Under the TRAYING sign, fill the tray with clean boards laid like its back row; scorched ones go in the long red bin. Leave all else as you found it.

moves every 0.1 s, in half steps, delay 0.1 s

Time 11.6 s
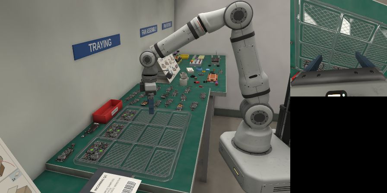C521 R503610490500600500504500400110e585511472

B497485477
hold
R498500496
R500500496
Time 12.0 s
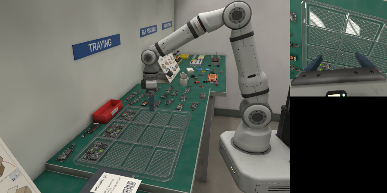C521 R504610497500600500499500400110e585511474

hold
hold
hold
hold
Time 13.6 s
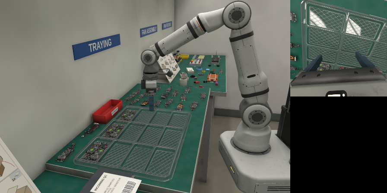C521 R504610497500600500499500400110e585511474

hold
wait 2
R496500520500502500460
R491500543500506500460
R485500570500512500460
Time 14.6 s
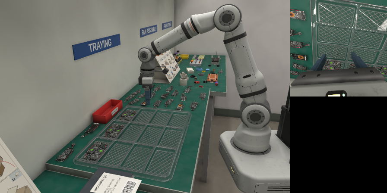C521 R500610514500600500489500401078e579514480

R475500616500520500461
R474500615500520500500
R474500615501520501500
R474500615503520500500
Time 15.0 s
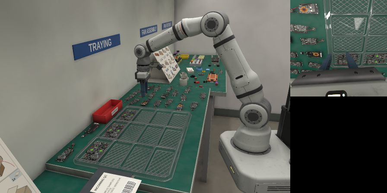C521 R495610538500600499476499403042e570520492

R475500616501520499500
R474502615500520500500
R474506615500520500500
R477516612501520501500
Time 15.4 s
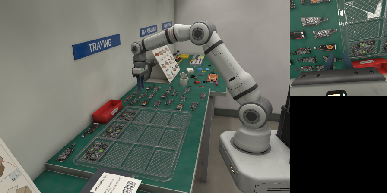C521 R490610561500600499462499407030e562530506

R477532606503518500500
R481548584503516500500
R486558556500514500500
R493554528500512500500
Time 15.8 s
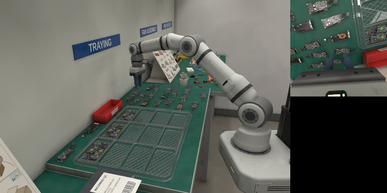C521 R485618583500600500449500414030e553549522

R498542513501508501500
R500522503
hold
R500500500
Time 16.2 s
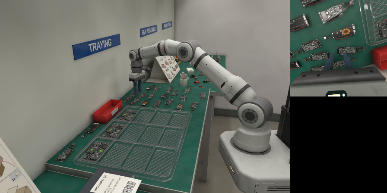C521 R485625586500600500445500416030e552551523

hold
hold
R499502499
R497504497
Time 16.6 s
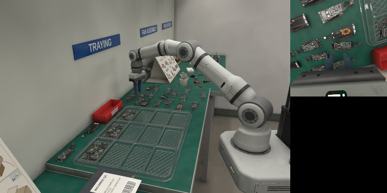C521 R485625586500600500446500416030e552551523

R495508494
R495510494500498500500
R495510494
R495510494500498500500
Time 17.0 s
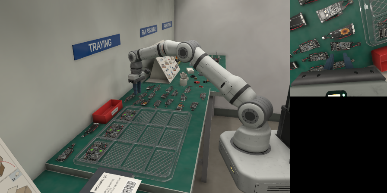C521 R484627585500600500446500416030e551552523

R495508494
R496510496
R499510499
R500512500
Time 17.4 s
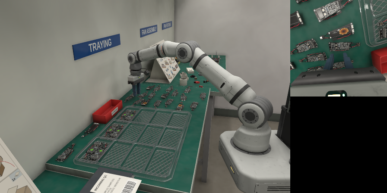C521 R483629584500600500447500415030e551552522

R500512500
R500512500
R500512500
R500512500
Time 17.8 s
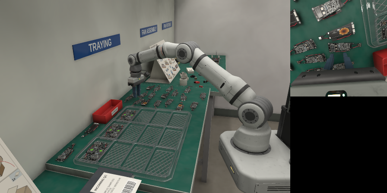C521 R483631584500600500447500415030e550553523

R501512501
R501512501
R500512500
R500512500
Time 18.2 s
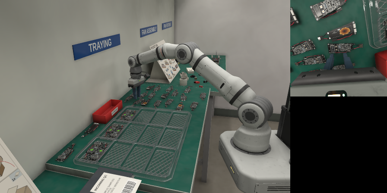C521 R483634584500600500447500415030e550553523

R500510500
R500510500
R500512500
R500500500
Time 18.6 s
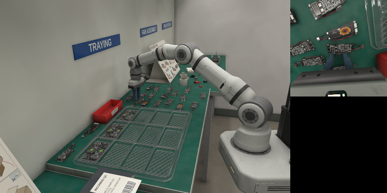C521 R483636584500600500447500415030e550554523

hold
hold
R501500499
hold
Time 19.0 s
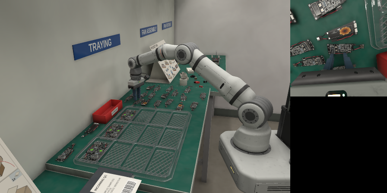C521 R483636584500600500447500415030e550554523

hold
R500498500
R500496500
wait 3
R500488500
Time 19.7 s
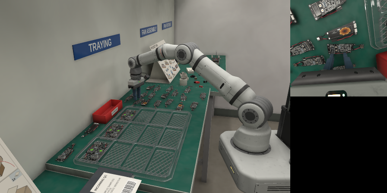C521 R483635584500600500447500415030e550554523

R500476500
R500470500500498500500
R500476500
R500486500
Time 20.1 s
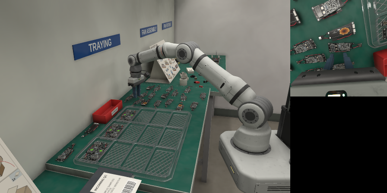C521 R483631584500600500447500415030e550553523

hold
hold
hold
R517496501
R532492503
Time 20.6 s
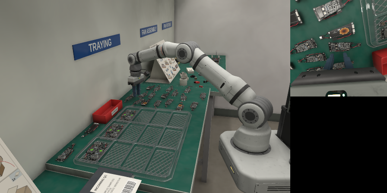C521 R483630584500600500447500415030e550553523

R541496504
R535504503500502500500
R520508501
hold
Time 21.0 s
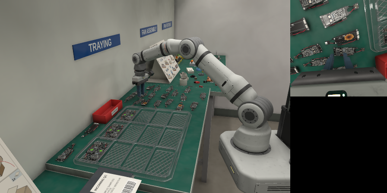C521 R490630585500600500447500415030e555547522

R500500500
R500500500
hold
R500502500
R501506501
R503510500
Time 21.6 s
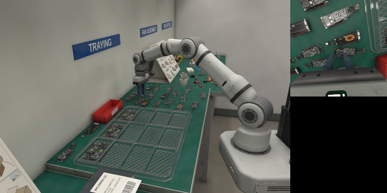C521 R490630585500600500447500415030e555547522

R503512500
R501512501
R501512501
R500512500
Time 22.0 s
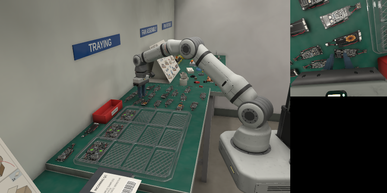C521 R491632585500600500447500415030e555548522

R501512499
R500512500
R500512500
R500512500
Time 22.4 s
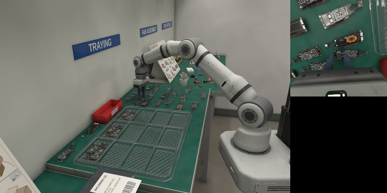C521 R491635585500600500447500415030e555549523

R500512500
R500512500
R500512500
R500500500
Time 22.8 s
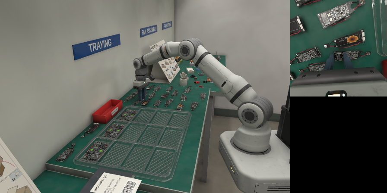C521 R491637585500600500447500415030e554549523

hold
hold
hold
hold
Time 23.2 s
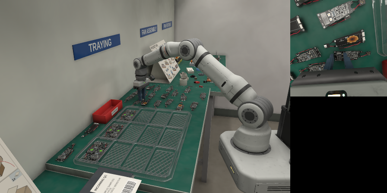C521 R491637585500600500447500415030e554549523

hold
R501498499
R501496499
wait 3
R500500500500500500479
hold
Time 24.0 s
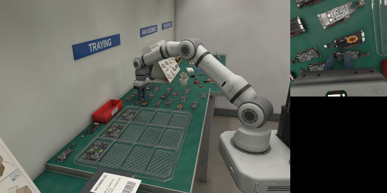C521 R491637585500600500447500415030e554549523

hold
hold
hold
hold
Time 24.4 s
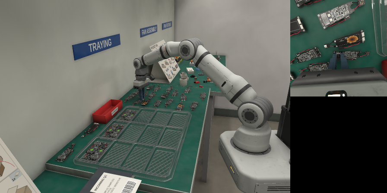C521 R491637585500600500447500415012e554549523

R500488500500500500497
R500468500500500500497
R497456484500498500497
R491460457500498500497
R486474421500498500497
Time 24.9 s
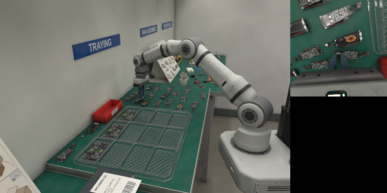C521 R491632584500600500447500415012e555547522

R481486396500496500497
R480494379500494500497
R477498373499494499497
R476500371499494499497
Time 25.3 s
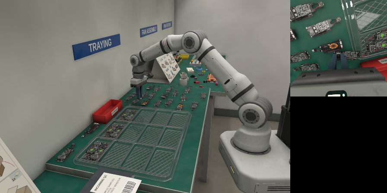C521 R487628565500600500449500414012e556538511

R474500373500494500497
R477500373500494500497
R477498373500494500497
R477500373497492500497
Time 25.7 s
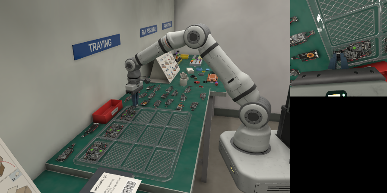C521 R482628539500600501453501412012e556531498

R477500373497492500497
R477500373500494500497
R476498371500494500497
R476498371500494500497
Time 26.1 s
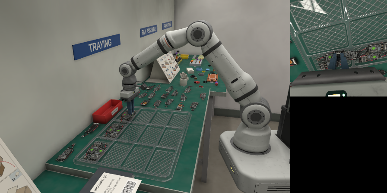C521 R477628513500600500457500410012e555527486

R476500374497492500497
R476500374499492501497
R477500373499494501497
R477500373500494500497
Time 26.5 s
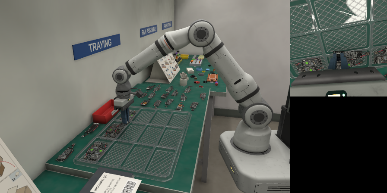C521 R472628487500600500462500407012e554526475

R478500377499494499497
R479500387499494499497
R481500404499494501497
R487502426499496501497
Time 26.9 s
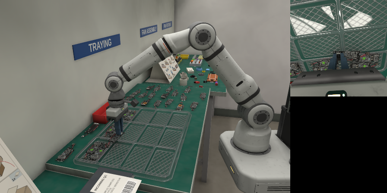C521 R467628460501600500466501406012e550528462

R490504447499496501505
R495506467
R497502484
hold
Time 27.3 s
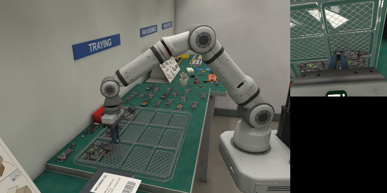C521 R466629450500600500469500405012e549530459

hold
hold
R507508502
R514516504
R513522502
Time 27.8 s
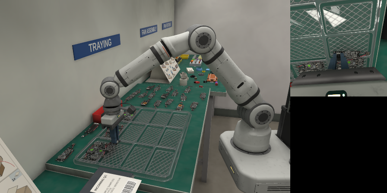C521 R466630450500600500468500405012e549530459

R506524500
R500524500
R500520500
R501512501
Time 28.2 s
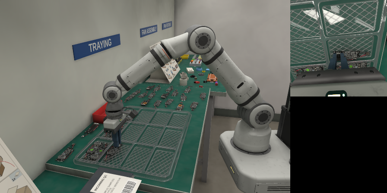C521 R467635450500600500468500405012e548530459

hold
R500500500
hold
hold
R500500500500498500513
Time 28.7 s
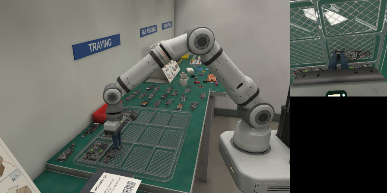C521 R467636450500600500468500405012e548531459

hold
hold
hold
hold
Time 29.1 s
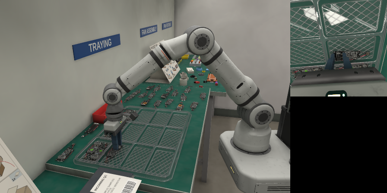C521 R467636450500600500469500405025e548531459

hold
R500490500
R499474499
R482462495501500501500
R455462489503498503500
R423474480504496507500
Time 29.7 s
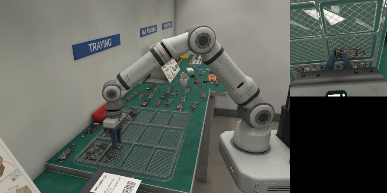C521 R466632450500600500469500405025e549530459

R401488473504496513500
R388496471503494516500
R383500471503492519500
R381502470505490520500
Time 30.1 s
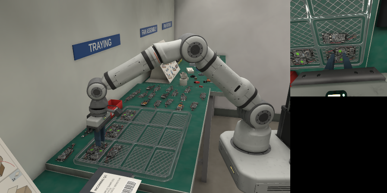C521 R448628445492600502472500404025e540539456

R383502468506490522500
R391502472505492520500
R404504476503494519500
R423506480503494516500
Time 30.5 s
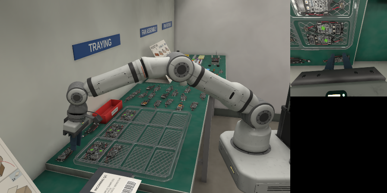C521 R425629439480598505478500402025e528555452

R446508484502496511500
R468508491501498507500
R485504498
hold
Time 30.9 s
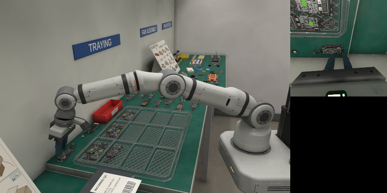C521 R413630436472596506481500402025e521570449

hold
hold
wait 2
R501498501
hold
